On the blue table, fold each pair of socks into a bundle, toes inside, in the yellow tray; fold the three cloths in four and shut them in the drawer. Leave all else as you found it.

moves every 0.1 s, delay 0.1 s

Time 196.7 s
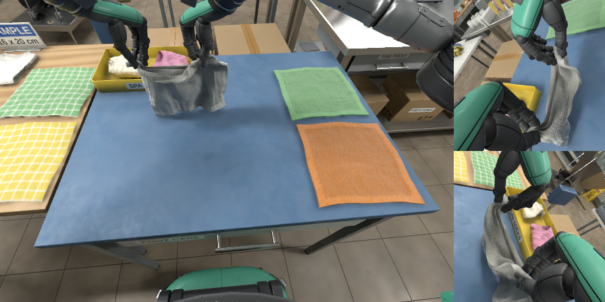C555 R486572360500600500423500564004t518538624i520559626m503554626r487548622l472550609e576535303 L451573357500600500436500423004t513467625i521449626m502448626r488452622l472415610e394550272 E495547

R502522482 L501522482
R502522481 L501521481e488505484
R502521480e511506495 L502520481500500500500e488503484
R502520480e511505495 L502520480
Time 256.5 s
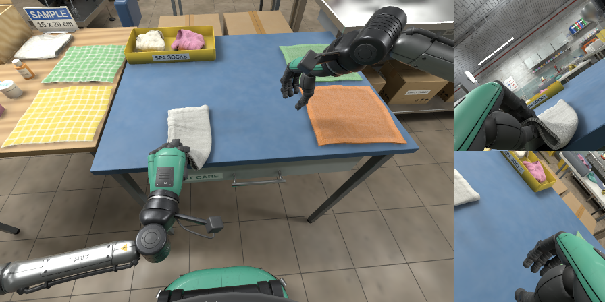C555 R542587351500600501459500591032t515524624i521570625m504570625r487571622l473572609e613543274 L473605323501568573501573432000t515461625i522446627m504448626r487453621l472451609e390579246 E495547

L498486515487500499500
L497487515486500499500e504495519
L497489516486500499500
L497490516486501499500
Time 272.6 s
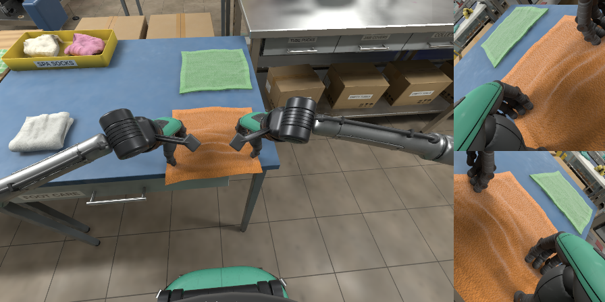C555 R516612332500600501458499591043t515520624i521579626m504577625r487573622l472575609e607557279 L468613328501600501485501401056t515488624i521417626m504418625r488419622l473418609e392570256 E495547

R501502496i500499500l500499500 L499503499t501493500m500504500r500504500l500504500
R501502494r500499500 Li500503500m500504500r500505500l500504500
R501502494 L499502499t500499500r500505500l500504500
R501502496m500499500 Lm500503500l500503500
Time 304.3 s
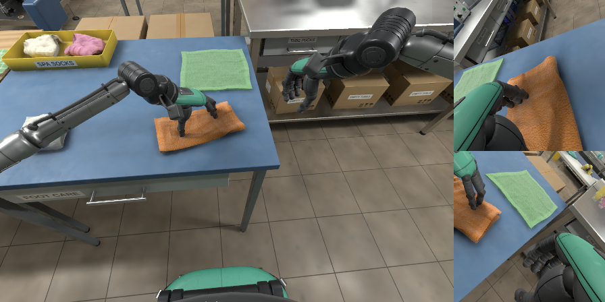C555 R543586347500600500458500591032t515523624i521570626m504570625r488571622l473572609e618541270 L477613351501600501428502431096t516507623i521394624m504394625r487393621l472397603e403566272 E495547

L484502498500487500500
L484502498500487500500m500501500
L484502498499487500500
L483502498499488500500
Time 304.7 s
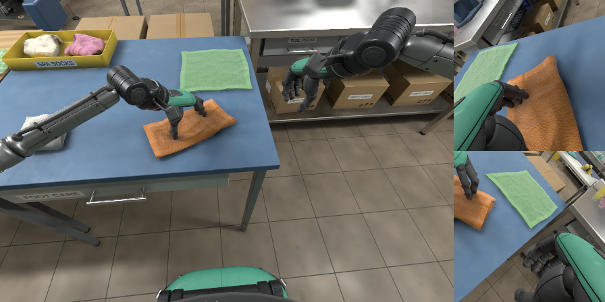C555 R543586347500600500458500591032t515523624i521570626m504570625r488571622l473572609e618541270 L471613350501600501442502419096t516507623i521394624m504394625r487393621l472397603e399566268 E495547

L483502497500488500500
L484502497500487501500
L484502497500487501500m501501500
L484502497500487500500
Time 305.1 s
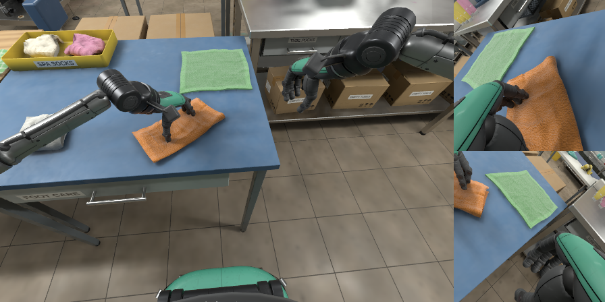C555 R543586347500600500458500591032t515523624i521570626m504570625r488571622l473572609e618541270 L465613349501600501455502411096t516507623i521394624m504394625r487393621l472397603e396566265 E495547

L483502497500487500500
L483502497499487500500
L483502497499488500500m500500501
L482502497500488500500i500501501
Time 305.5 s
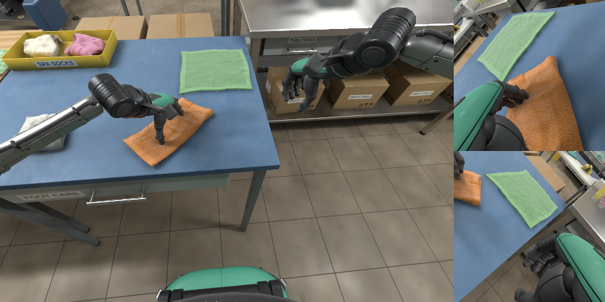C555 R543586347500600500458500591032t515523624i521570626m504570625r488571622l473572609e618541270 L459613348501600501472501404096t516507623i521394624m505394625r487393621l472397603e393566262 E495547

L481502497500487500500t499500500
L481502496500487500500m499501500
L480502496500487500500
L479502496499487500500
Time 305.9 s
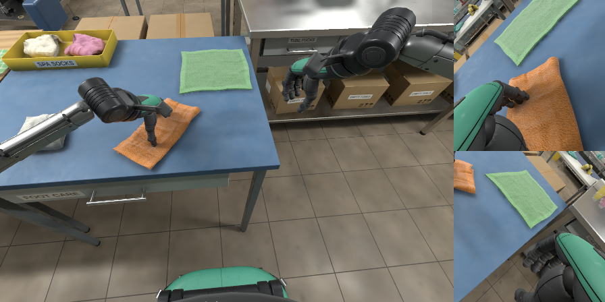C555 R543586347500600500458500591032t515523624i521570626m504570625r488571622l473572609e618541270 L450613346501600502493502400096t516508623i521396625m504394626r487393621l472397603e391566258 E495547

L479502495499487501500i501498499e493495493
L478502495500487501500t498500500m499500500
L478502495500487500500i500497499
L477502494499488500500
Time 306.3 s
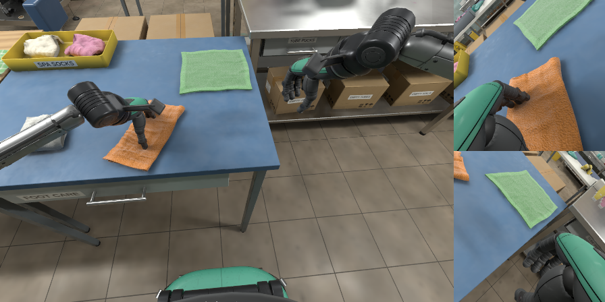C555 R543586347500600500458500591032t515523624i521570626m504570625r488571622l473572609e618541270 L443613345500600502509502400096t516508623i521397625m504394625r487393621l472397603e388565255 E495547

L477502493499488500500i500495498
L477502493500489500500
L478502492500490500500
L479502490499491500500
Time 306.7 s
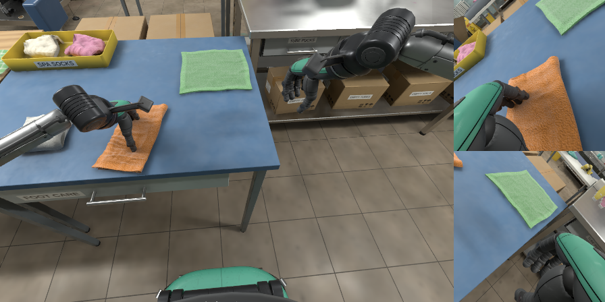C555 R543586347500600500458500591032t515523624i521570626m504570625r488571622l473572609e618541270 L433613342500600502524502403096t515508623i521395624m504393625r487393621l472397603e385563250 E495547

L480502488499493501500
L482502485499494501500
L484502483500495500500
L488502484500497500500i500496499m500501500
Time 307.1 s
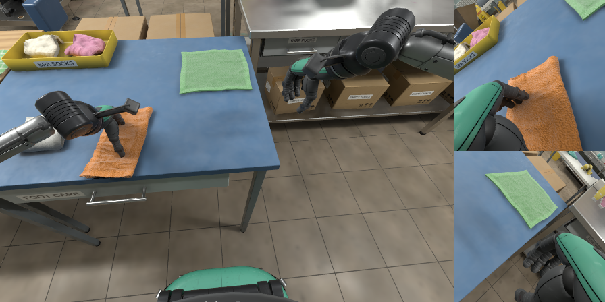C555 R543586347500600500458500591032t515523624i521570626m504570625r488571622l473572609e618541270 L426613336500600502533502406096t515508623i521395624m504393625r487393621l472397603e381560245 E495547

L491502486499498500500
L493502490i500498499
L496502493t500500499i500501501
Lt500500499i500502501m500501500
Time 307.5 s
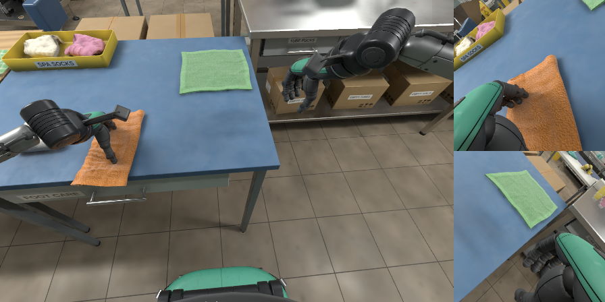C555 R543586347500600500458500591032t515523624i521570626m504570625r488571622l473572609e618541270 L423613332500600501535501406096t515507623i521392623m504393625r487393621l472397603e379557241 E495547

Lt500501500
Lt500500501
Lt500499501i500501500
hold
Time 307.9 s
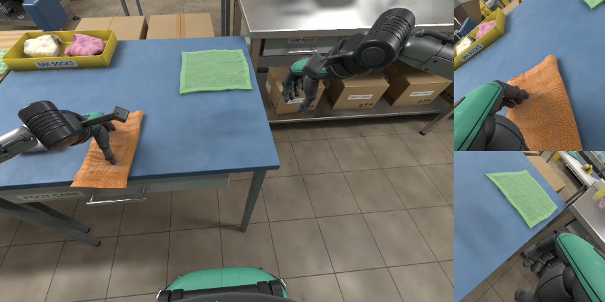C555 R543586347500600500458500591032t515523624i521570626m504570625r488571622l473572609e618541270 L423613332500600501535501406096t516508623i521394624m504393625r487393621l472397603e379557241 E495547

Lt500500499
hold
hold
hold
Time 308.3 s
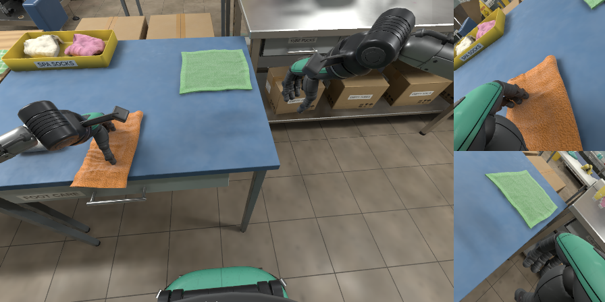C555 R543586347500600500458500591032t515523624i521570626m504570625r488571622l473572609e618541270 L423613332500600501535501406096t516508622i521394624m504393625r487393621l472397603e379557241 E495547

Lt500500501
Lm500501501
Li499501500
hold
Li500502501
Li500503501
Li500505501m501501500
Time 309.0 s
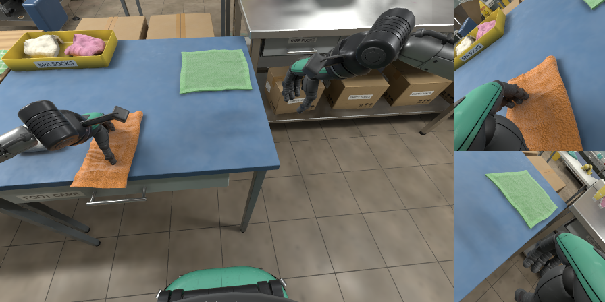C555 R543586347500600500458500591032t515523624i521570626m504570625r488571622l473572609e618541270 L423613332500600501535501406096t516508624i521395624m504394626r487393621l472397603e379557241 E495547

Li500505501
Li500504501
Li500504501
Li500505501
Li500505501m499500500
